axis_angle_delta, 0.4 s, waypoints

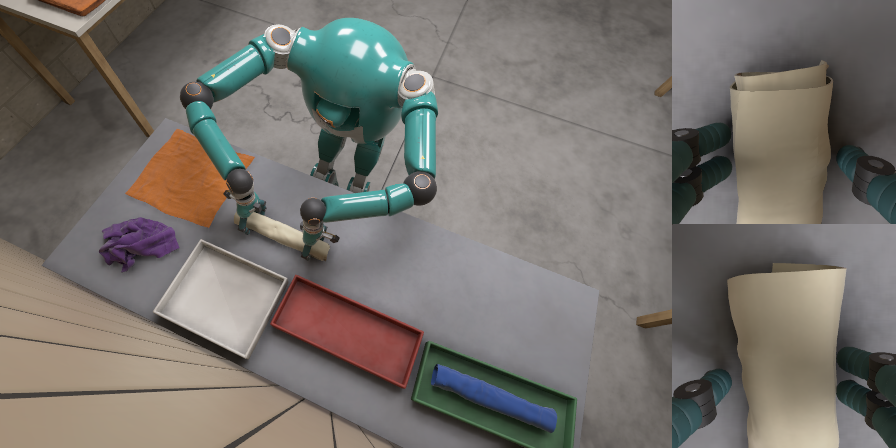R 570 -120 26, 7 0 -100, -100 0 -7, 65, tips 0 -42 146, 12 41 147, -12 41 147. L 569 106 25, 7 0 -100, 100 -2 7, 66, tips 0 42 146, 12 -41 147, -12 -41 147. Base. Camera 929 320 1116, -39 -15 -91, -40 91 2

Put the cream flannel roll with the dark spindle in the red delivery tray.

right position: 0.0 0.0 0.0; gripper: 4.9; thumb: 0.0 1.0 0.0; index: 0.0 -1.0 0.0; middle: 0.0 -1.0 0.0
left position: 0.0 0.0 -0.1; gripper: 4.9; thumb: 0.0 -1.0 0.0; index: 0.0 1.0 0.0; middle: 0.0 1.0 0.0
base: 0.0 0.0 0.0
